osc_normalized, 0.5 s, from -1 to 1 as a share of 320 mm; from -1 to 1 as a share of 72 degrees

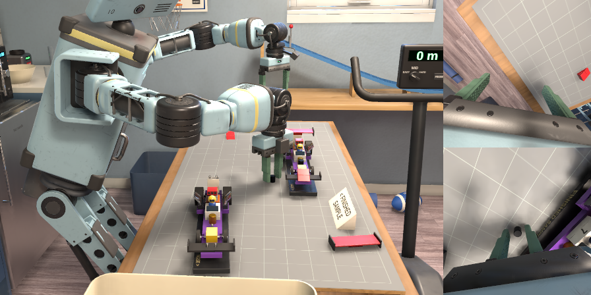R 516 -299 28, 0 0 -100, 79 61 0, 32. L 604 260 142, 0 0 -100, -80 -59 0, 110. Base. Camera 334 -1452 528, 4 94 -34, 100 -4 -1

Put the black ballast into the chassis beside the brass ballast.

[0.000, 0.000, -0.003, 0.000, 0.000, 0.000, 1.00, 0.000, 0.000, 0.000, 0.000, 0.000, 0.000, -1.00, 0.000, 0.000, 0.000]
